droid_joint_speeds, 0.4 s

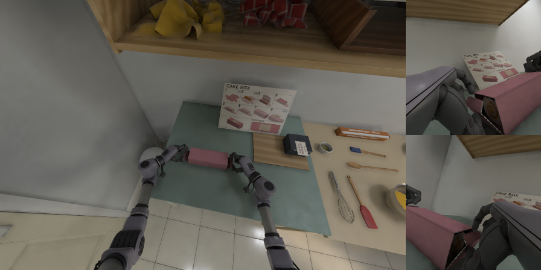R joints -3 8 77 -74 33 98, 523 -162 51, 47 57 -68, 77 11 63, 20, tips 16 22 107, 23 71 108, 5 44 73, -11 40 65, -27 38 59. L joints 15 6 55 -81 54 96, 570 103 53, 25 -69 -68, -69 36 -63, 22, tips 15 -21 108, 23 -73 109, 5 -44 74, -11 -40 66, -27 -37 59. Torso joints 566. Base. Head 0 57. Camera 230 0 786, 54 0 -84, 0 -100 0

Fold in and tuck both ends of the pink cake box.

[-0.02, 0.04, 0.17, -0.68, -0.21, 1.04, 0.73, -0.002, -0.031, 0.008, 0.000, 0.016, 0.008, 0.000, 0.000, 0.007, 0.000, 0.000, 0.007, 0.000, 0.000, 0.004, -0.08, 0.00, 0.27, -0.43, -0.24, 0.77, 0.74, -0.001, 0.023, 0.004, 0.000, -0.013, 0.007, 0.000, 0.000, 0.004, 0.000, 0.000, 0.004, 0.000, 0.000, 0.004, 0.000, 0.000, 0.000, 0.000, 0.00, 0.00]
